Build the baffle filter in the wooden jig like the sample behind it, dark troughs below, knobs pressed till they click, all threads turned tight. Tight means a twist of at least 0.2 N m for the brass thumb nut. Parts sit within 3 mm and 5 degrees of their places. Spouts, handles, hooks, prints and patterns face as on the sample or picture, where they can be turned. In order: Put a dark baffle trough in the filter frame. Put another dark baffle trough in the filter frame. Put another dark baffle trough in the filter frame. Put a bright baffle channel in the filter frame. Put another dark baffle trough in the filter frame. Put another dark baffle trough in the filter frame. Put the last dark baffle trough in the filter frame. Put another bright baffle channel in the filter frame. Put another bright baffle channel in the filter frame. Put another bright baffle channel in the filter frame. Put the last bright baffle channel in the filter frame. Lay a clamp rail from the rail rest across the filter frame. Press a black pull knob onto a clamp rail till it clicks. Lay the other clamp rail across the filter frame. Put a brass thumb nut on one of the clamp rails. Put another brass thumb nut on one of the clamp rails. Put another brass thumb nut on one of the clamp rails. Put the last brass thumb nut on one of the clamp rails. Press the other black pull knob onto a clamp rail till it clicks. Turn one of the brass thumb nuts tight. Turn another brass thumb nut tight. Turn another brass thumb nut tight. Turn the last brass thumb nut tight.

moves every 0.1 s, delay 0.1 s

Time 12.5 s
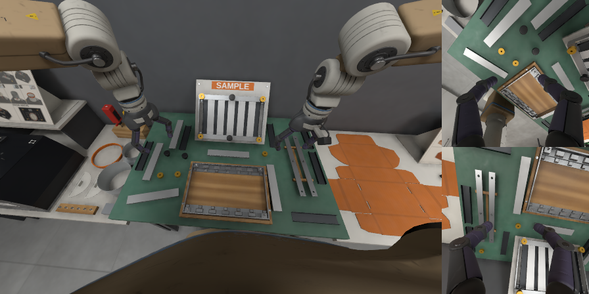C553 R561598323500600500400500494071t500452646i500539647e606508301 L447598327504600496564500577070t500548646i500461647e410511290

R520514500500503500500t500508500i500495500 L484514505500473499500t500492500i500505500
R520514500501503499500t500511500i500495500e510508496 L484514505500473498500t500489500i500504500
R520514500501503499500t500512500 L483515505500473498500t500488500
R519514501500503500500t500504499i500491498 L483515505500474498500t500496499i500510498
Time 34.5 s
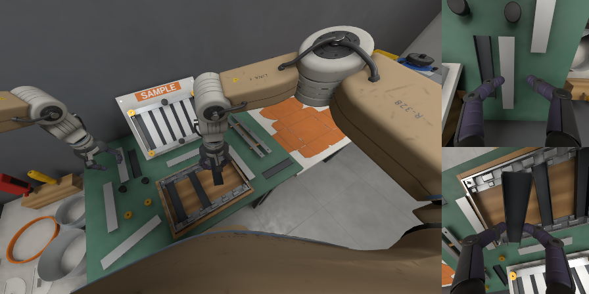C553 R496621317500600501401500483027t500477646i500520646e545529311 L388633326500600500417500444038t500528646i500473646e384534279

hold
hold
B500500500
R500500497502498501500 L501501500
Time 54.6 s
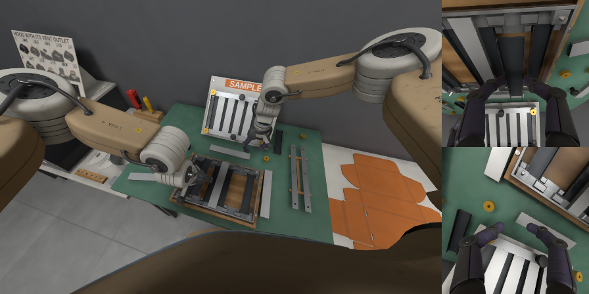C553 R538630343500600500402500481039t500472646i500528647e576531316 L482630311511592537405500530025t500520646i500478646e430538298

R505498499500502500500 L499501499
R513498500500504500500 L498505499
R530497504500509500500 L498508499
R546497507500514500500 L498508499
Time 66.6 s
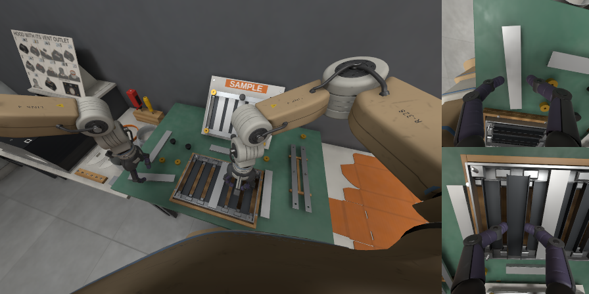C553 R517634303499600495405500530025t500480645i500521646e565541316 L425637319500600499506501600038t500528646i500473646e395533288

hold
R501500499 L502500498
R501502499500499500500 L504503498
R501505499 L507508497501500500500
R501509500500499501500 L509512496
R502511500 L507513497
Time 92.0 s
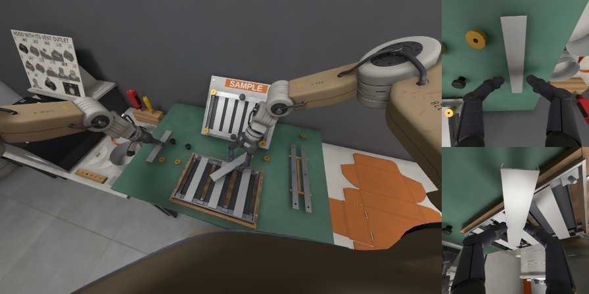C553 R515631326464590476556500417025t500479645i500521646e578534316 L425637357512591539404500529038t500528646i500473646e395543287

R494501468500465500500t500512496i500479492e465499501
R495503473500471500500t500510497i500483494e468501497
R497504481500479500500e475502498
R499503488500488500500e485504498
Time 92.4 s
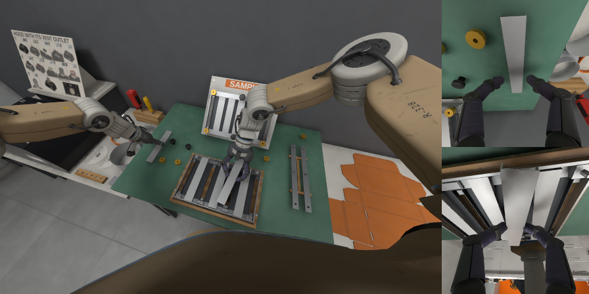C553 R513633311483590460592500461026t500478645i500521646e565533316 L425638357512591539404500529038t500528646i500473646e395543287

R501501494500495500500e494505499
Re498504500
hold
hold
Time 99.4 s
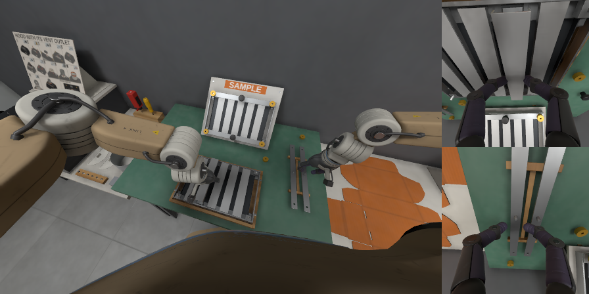C553 R592638321504598520403499524028t500477646i500522646e629541285 L487635312510594533404500529026t500522645i500479646e434545297

R499511497 L498506498
R499510498 L498508499502500499500t500481492
R499508499 L499507500
R499507499 L500505500
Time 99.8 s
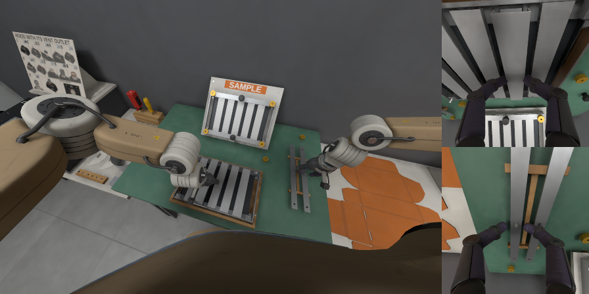C553 R592643320505598520403500525028t500477646i500522646e628543286 L487638312511593535404500529025t500521646i500479646e433548297

R499503499 L500503501502500499500
R499501499t500505500i500495500 L500502501503500499500t500477490i500534483
L499502500504500499500t500473487i500539479
Rt500505500i500496500 L500503500505500499500t500478490i500533484
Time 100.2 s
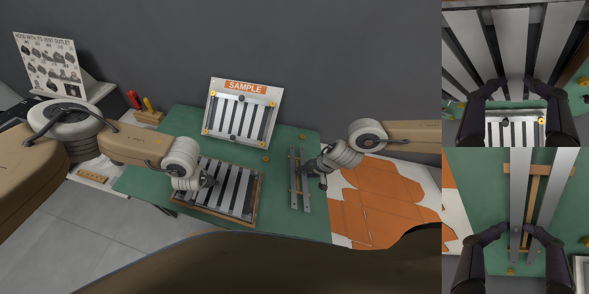C553 R592645321505598520403500525026t500478646i500521646e628545287 L487641312512592537404500529025t500521645i500479646e433550297

Rt500505500i500501500 L500502500504500499500t500492497i500512496
Rt500501500i500499500 L500500500503500499500t500502500i500499500
R500498499t500516493i500476490 Lt500503500i500497500
R499496499t500529483i500457473 Lt500503500i500496500
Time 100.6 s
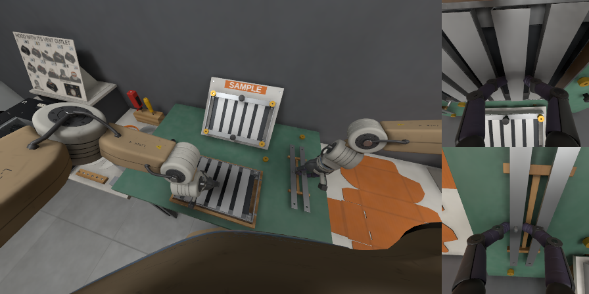C553 R592645321505598520403500525020t500483647i500519647e628545287 L488642312513590542404500530027t500523645i500479646e433552296

R499492499t500538473i500447457 L499497500t500502500e500495502
R497486498500499500500t500537474i500449458e501492501 L499494500t500502500i500496501
R489482493500495500500t500537475i500448458e500490503 L499489499t500502500i500496501
R479478488501490500500t500536476 L498486498t500502500i500498500
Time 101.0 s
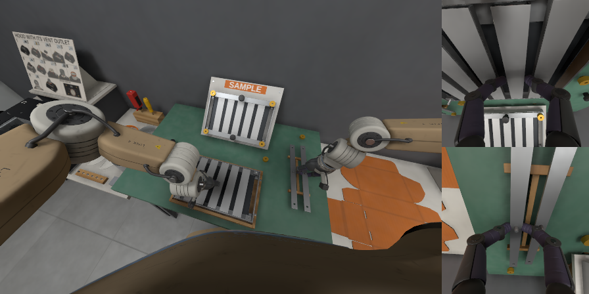C553 R591643320505598520403500524014t500486644i500517646e628543287 L487641312513590542404500529032t500525645i500476646e433550296

R465479484501483500500 L497484501i500499500
R454483481500479500500 L494483507499500500500t500501501i500499500
R448488482499477500500 L488484518498500500500
R446491483500477500500 L481487529497500501500i500500501
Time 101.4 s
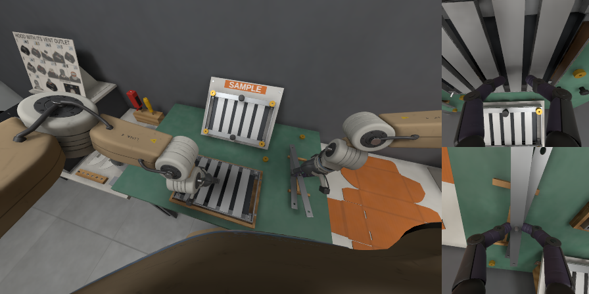C553 R579636315501598521400500503014t500486644i500517646e624541292 L486635314513590542404500529036t500527645i500474646e431546297

R446493484500477500500e456501534 L477492536496500501500
R446493484500476500500e452498533 L476496539496500501500
R445494485500476500500 L475498540497500501500
R446495486500476500500 L475498540498500501500
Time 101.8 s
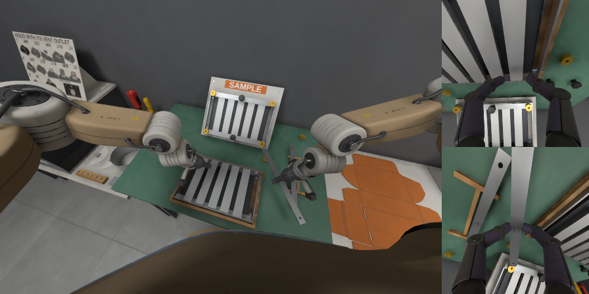C553 R557633308494598520405500470014t500486644i500517646e607541306 L478632328512592537404500529037t500527646i500474647e423542297

R446497486499476500500 L475499540498500501500
R446497486499476500500 L476500537497500501500e503497501
R447497486500476500500 L478502534497500501500
R447497487500476501500 L481503530498500501500
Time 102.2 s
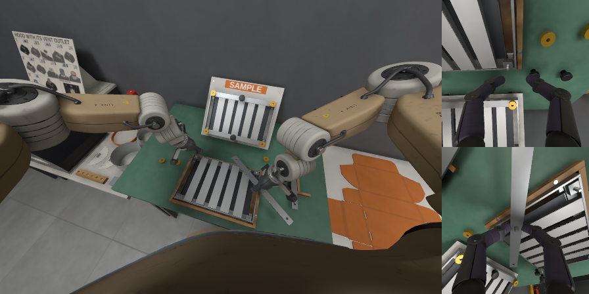C553 R535632303488598516421500439014t500486644i500517646e585542315 L469632344510594533404500529036t500527646i500474647e420540297

R446497486500476501500e456501502 L485505524498500501500
R449498487500477501500e458501498 L489506517
R451499488500478501500e461501496 L494504509
R454500488500479501500 L497501503500499500500
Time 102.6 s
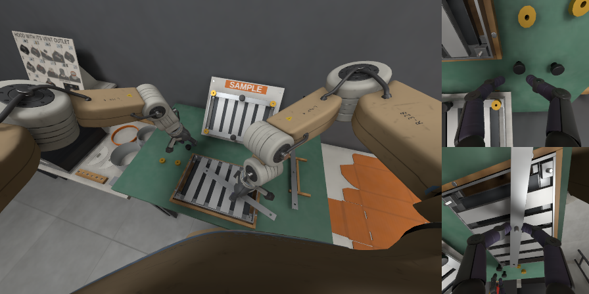C553 R513632298483598512445500416014t500486644i500517646e565543316 L462635355509595529404500530036t500527646i500474647e425542297

R463500490500483501500t500535477i500447457 L500499499
R473501492500487500500
R485500496500493500500
R494499498500497501500
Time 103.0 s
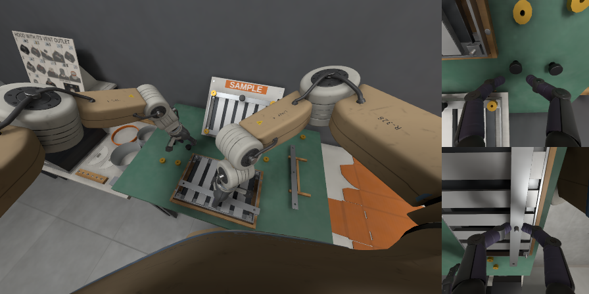C553 R497633294481598506468500405014t500486644i500517646e553544314 L462636357509595529404500529036t500527646i500474647e426543297

hold
hold
hold
hold
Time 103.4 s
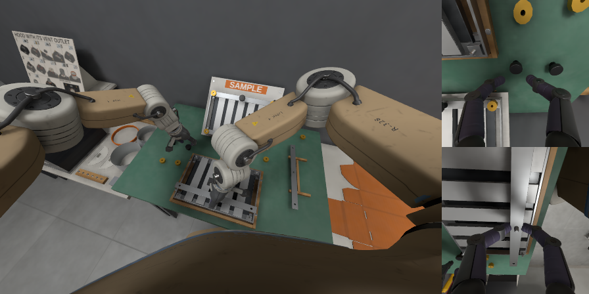C553 R495634294480598506471500404014t500486644i500517646e552545313 L462636356509595529404500529036t500527646i500474647e426543297

hold
hold
hold
hold
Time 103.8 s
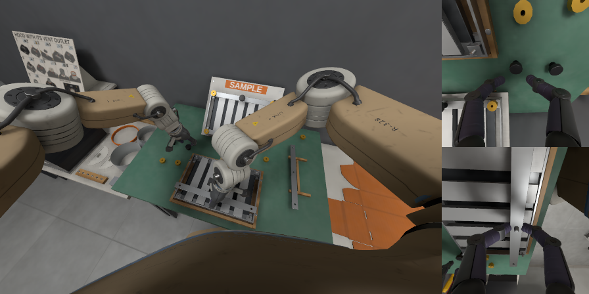C553 R495634294480598506471500404014t500486644i500517646e552545313 L462636356509595529404500529036t500527646i500474647e426543297

hold
R501498499 L501498498
R502498499
hold
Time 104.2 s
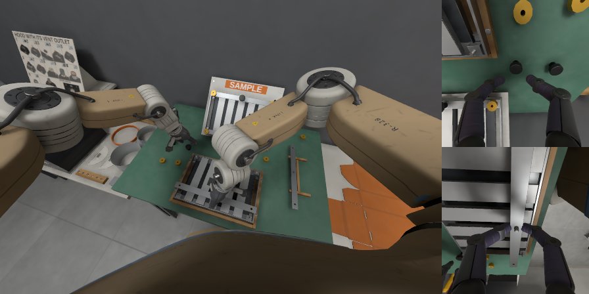C553 R495634294480598506471500404014t500486644i500517646e552545313 L462636356509595529404500529036t500527646i500474647e426543297

hold
hold
hold
hold
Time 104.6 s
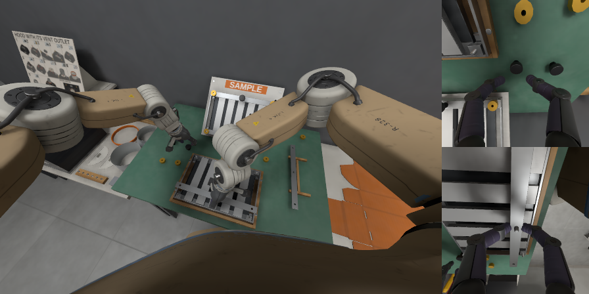C553 R496634294480598506471500404014t500486644i500517646e552545313 L462635356509595529404500529036t500527646i500474647e426543297

hold
R500498497
R499499495
R498499490500499499500
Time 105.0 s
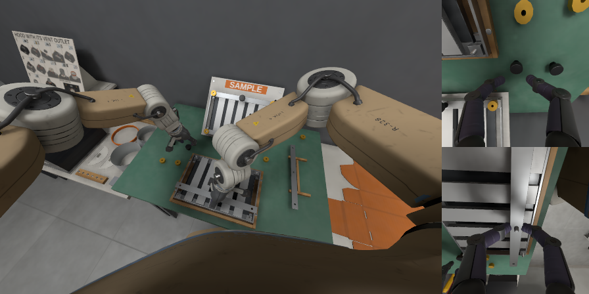C553 R496634294480598506470500404014t500486644i500517646e552545313 L462635356509595529404500529036t500527646i500474647e426543297

R497499487
R496500486499499499500i500447456
R496501488499499499500
R498503492
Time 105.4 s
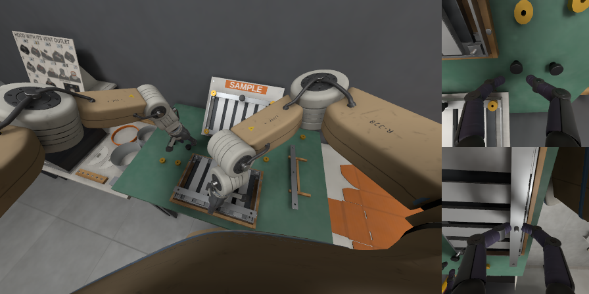C553 R494634289481598505472499404014t500486644i500517646e549546312 L462635356509595529404500529036t500527646i500474647e426543297

R500505495
R500505498
R500504499
R501502499
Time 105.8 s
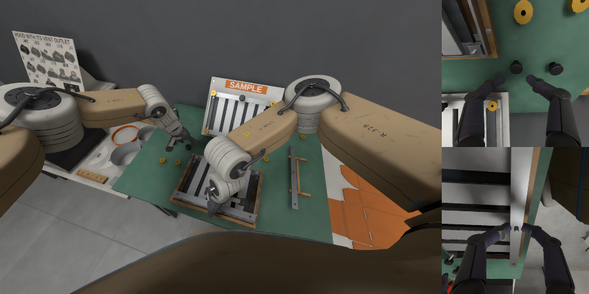C553 R494637287482598504472499404014t500486644i500517646e547548311 L462635356509595529404500529036t500527646i500474647e426543297

R501501499
hold
hold
hold
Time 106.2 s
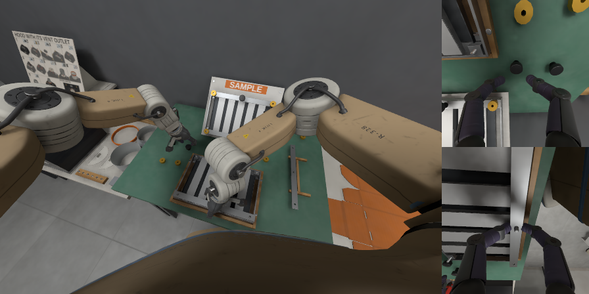C553 R494638288481598504472499404014t500486644i500517646e547549311 L462635356509595529404500529036t500527646i500474647e426543297

L500500498
R500500499t500528485i500456470 L499503498
R500501499t500510496i500482493 L499508499
R501502498t500499500i500501500 L499512499
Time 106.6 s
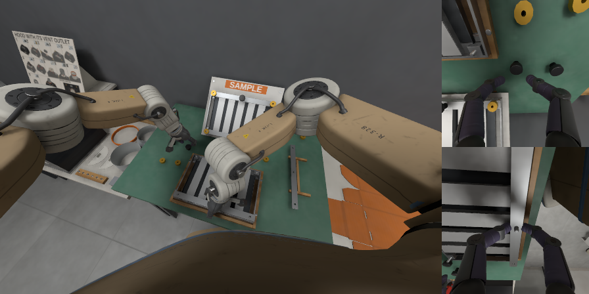C553 R494638288481598504472499404014t500486644i500517646e547549311 L462636356509595529404500529036t500527646i500474647e426543297

Rt500497500i500503500 L500513499
Rt500497500i500503500 L499512499500500501500t500495500i500506500
R501500499t500497500 L500508498
R501499499 L501504498t500495500i500506500
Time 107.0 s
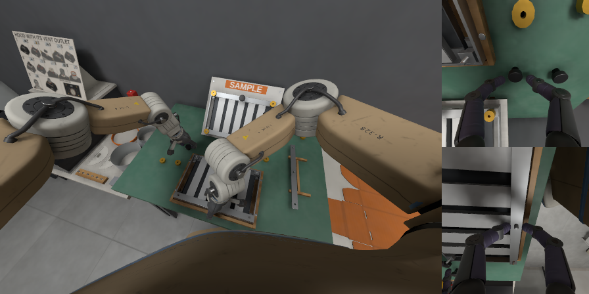C553 R494639287481598505472499404019t500483645i500520646e547549311 L461642357509595529404500529034t500526646i500475647e428548297

R501496499t500497500 Lt500495500i500506500
R501492499 Lt500495500i500506500
R501488500t500498501i500501500 Lt500499500i500503499
R503485501500502499500t500498501 L500496498t500484493i500525488
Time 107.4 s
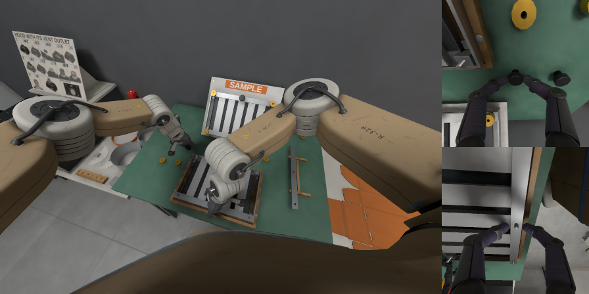C553 R494638287481598505472499404023t500481644i500521646e547549311 L461643357508595529404500529023t500521647i500481648e429549296

R514485504500507499500t500498501i500501500 L501491496500501500500t500469483i500544471
R527488509500513498500t500498501i500501500 L502485492500503500500t500460474i500553457
R541493515499520497500e530485510 L506479479500507500500i500552458
R550497519498525497500e538481510 L509475465500512500500
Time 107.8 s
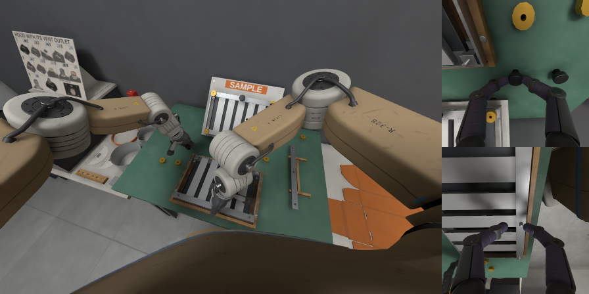C553 R499633290483598506463500407027t500478646i500522646e551545313 L462641355509595529405500531019t500518645i500483646e427546297

R555500521498528497500t500499500e545486508 L514476453500516500500i500553458
R556502521498529497500 L519481446500519500500t500463477
R555502521498528497500 L523487444500520500500
R556502523498528497500 L526490443499521500500e496490500
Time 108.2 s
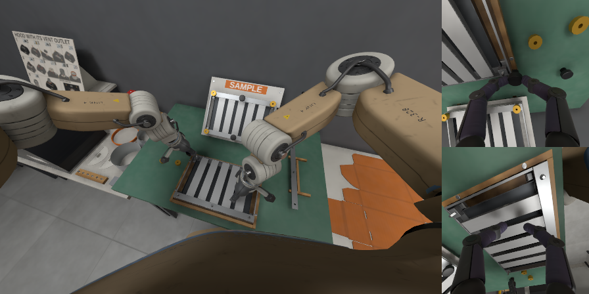C553 R521633298490599508431499428028t500477646i500522646e568540316 L467632338515595528413499550019t500518645i500482646e416538296

R556502523497528497500 L528492443499521500500e504491502
R555502522497528498500 L528493444499520500500
R555501522497528498500 L528493444499520500500
R556502522497528498500 L527494444499520500500
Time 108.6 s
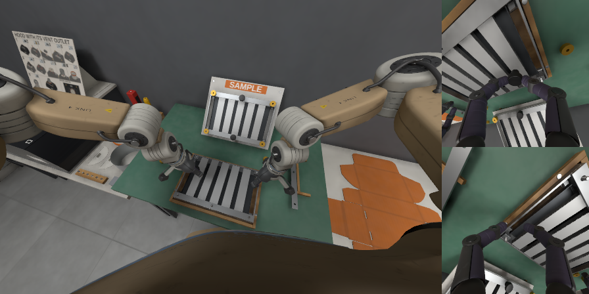C553 R543634308496600507408499460029t500477646i500522646e591539313 L478628316522595522431499572019t500518645i500482646e416535296

R553502521497527499500 L525495449499519500500
R552502521497527499500 L523496453499517500500
R547502519497524499500 L518499462499513500500e522499503
R542503517498522499500 L513501471500510500500e518501502
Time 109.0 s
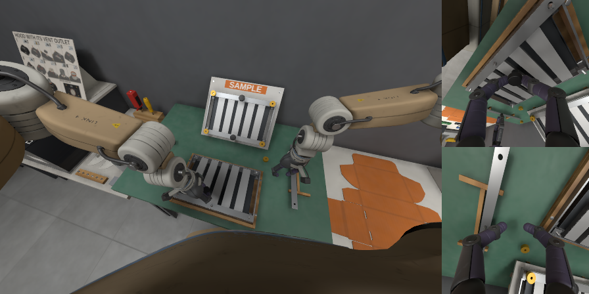C553 R566635317499600503400499499029t500477646i500522646e611538304 L488627295527595515452499588019t500518645i500482646e424535297

R530503512499516499500 L506501484500506500500
R519502508499510499500 L502500493
R508500503499505500500
R502499501 L499499498
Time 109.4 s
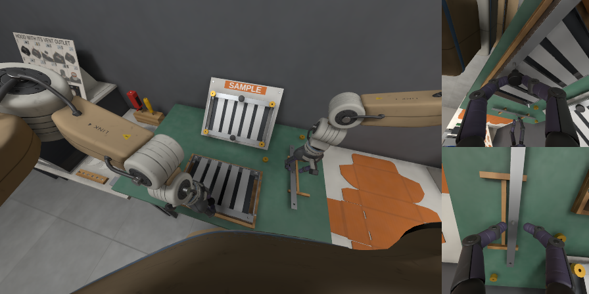C553 R580638323500600500403500523029t500477646i500522646e617539299 L492628287528595513461499592019t500518645i500482646e429536298

hold
hold
R499498498
hold
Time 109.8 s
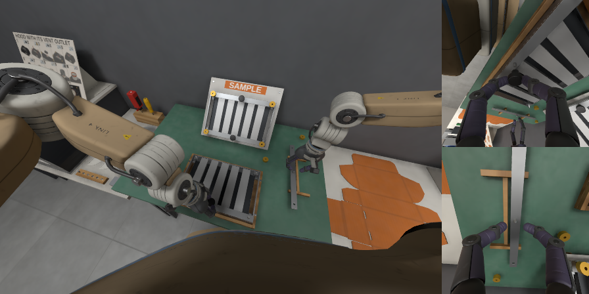C553 R581638324500600499403500525029t500477646i500522646e618539298 L492628287528595512461500592019t500518645i500482646e429536298

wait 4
R498498499 L499499499
L498499499
hold
L499499499
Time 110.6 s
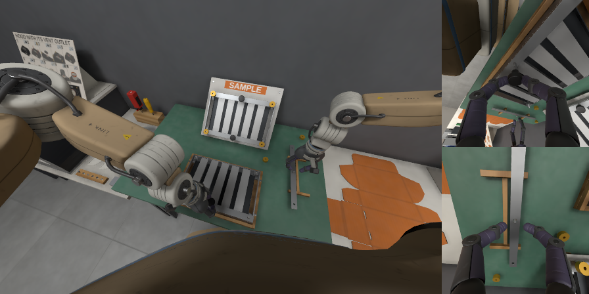C553 R580638324500600499403500525029t500477646i500522646e618539298 L492628287528595512461500592019t500518645i500482646e429536298

hold
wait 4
L499500499
L499501499
L499504498500500499500
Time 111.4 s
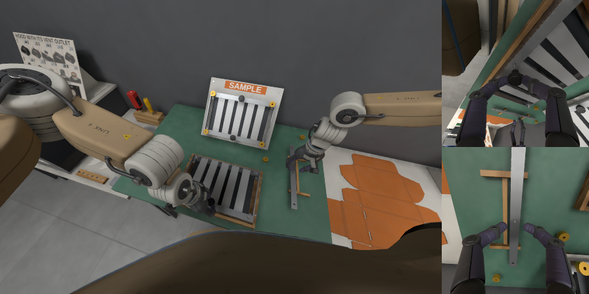C553 R580638324500600499403500525029t500477646i500522646e618539298 L492628287528595512461500592019t500518645i500482646e429536298

L499507497
L499509498
L499508498
L500507498
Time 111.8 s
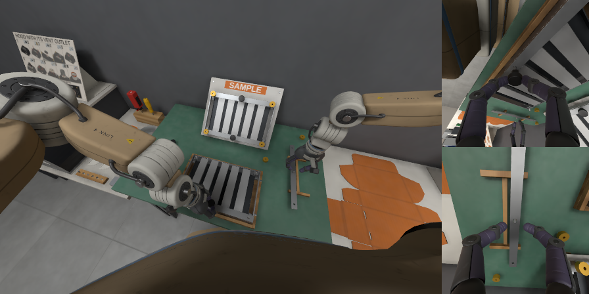C553 R580638323500600499403500525029t500477646i500522646e618539298 L492632287529595512461500592019t500518645i500482646e428539298

L500507499
L500507499
L499507499
L499507499
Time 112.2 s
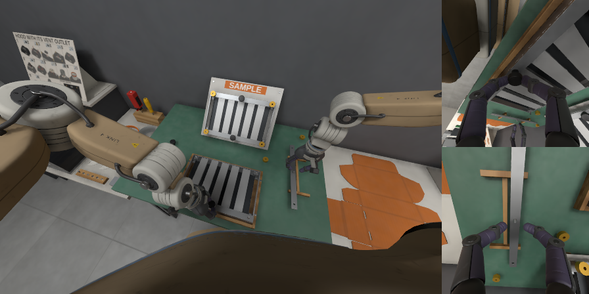C553 R580638323500600499403500525029t500477646i500522646e618539298 L492635287529595512461500592019t500518645i500482646e428542297

L500509499
L500511499
L500513499499500500500
hold
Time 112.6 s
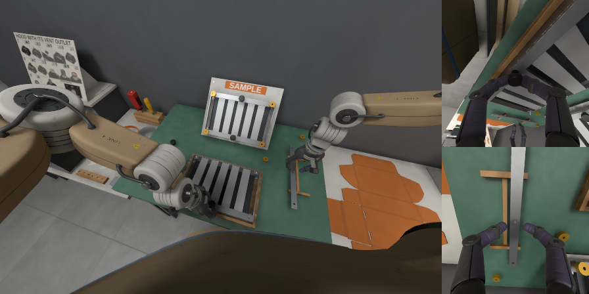C553 R581638324500600500403500525029t500477646i500522646e618539299 L492636287529595513461500592019t500518644i500482645e428544298

L500499499500500500500
hold
hold
L499500498
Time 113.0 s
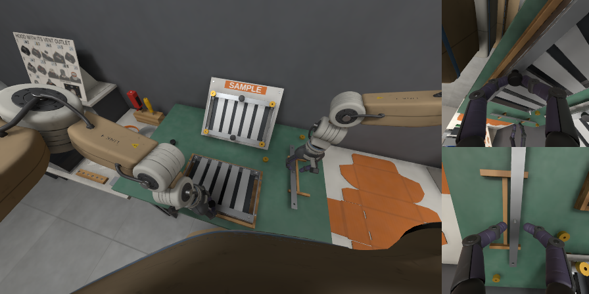C553 R580638324500600499403500525029t500477646i500522646e618539299 L492636287530595512461500592019t500518644i500482646e427543297

hold
hold
R499500499
R499503499
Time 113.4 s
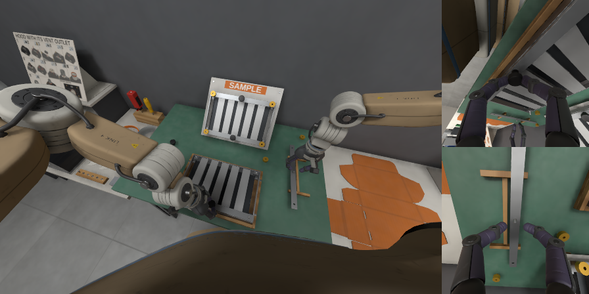C553 R580638324500600500403500525029t500477646i500522646e618539299 L492636287530595512461500592019t500518644i500482646e427543297

R500507498 L499500498
R500511498 L499500497t500470484i500544472
R500513498 Lt500489496i500517494
R500513499 L499499497t500501500i500499500
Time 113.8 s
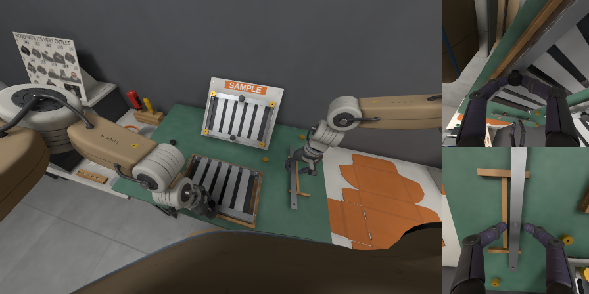C553 R581642323500600499403500525029t500477646i500522646e617541299 L492636287530595512461500592019t500518644i500482646e427543297

R499509499 Lt500503500i500497500
R499504499t500505500i500495500 L499498498t500504500i500495500
R499501498 L499494498t500506500i500492500
R499499498t500505500 L498490499t500507501
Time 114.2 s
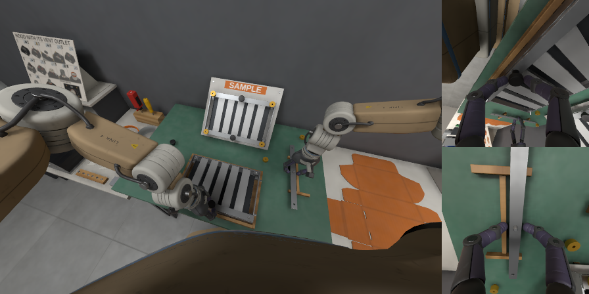C553 R581646323500600499403500525024t500479646i500520646e616543299 L492635287530595512461500592028t500523645i500479646e427543297

Rt500505500i500495500 L494487502500496501500t500503501i500496501
Rt500505500i500501500 L488485508499491502500t500501501i500500501
Rt500508497i500488496 L478487518498482503500t500493499i500511498
R499498499t500523488i500466481 L468492528497474504500t500498500i500502500
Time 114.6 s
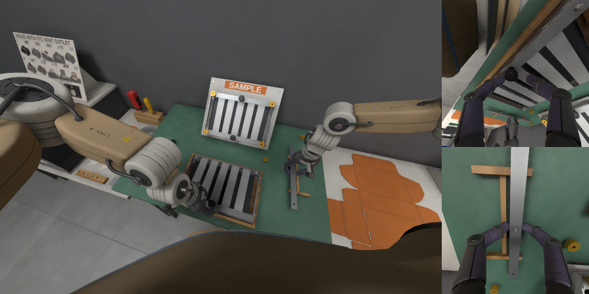C553 R581646323500600499403500525019t500483647i500519647e616544299 L489630289527595514453500588037t500527646i500474647e426539298

R499494499t500534478i500450463 L460498533496469505500t500491498i500512496
R498489499t500537475i500448457 L457502536496466505500t500502501i500496501
R493482497501497500500i500447457 L457505536495466505500e482497497
R487477495501493500500 L457506536495466504500e483498497
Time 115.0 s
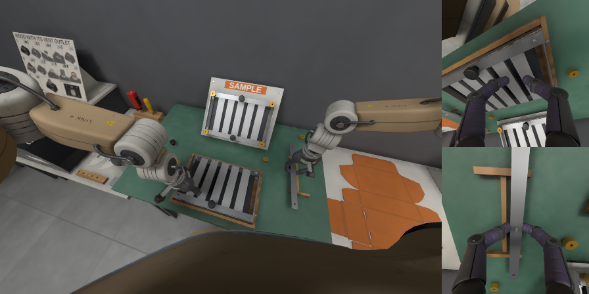C553 R580643323500600500403500524014t500486645i500517646e617543299 L473630303513598517420501559025t500523645i500480645e418536296

R475471493500486500500 L457506536495466503500e484502496
R464469491500479500500 L457506536495466502500e488505497
R455471492500475500500 L458506536494466501500
R453477492499473500500 L458507536494467501500
